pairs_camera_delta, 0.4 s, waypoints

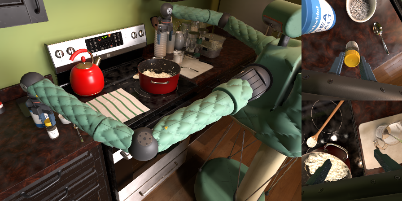R 102 -437 1401, -2 81 59, 74 -39 55, 110. L -473 97 886, -3 80 60, 97 16 -17, 38. Camera 1628, 2 -81 -59

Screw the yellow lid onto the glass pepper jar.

R: position x=-1 y=+0 z=+0 rotation rx=+0.0 ry=+0.1 rz=-0.1 | L: position x=+0 y=+17 z=+13 rotation rx=-1.0 ry=+29.2 rz=+21.4 grip=-38
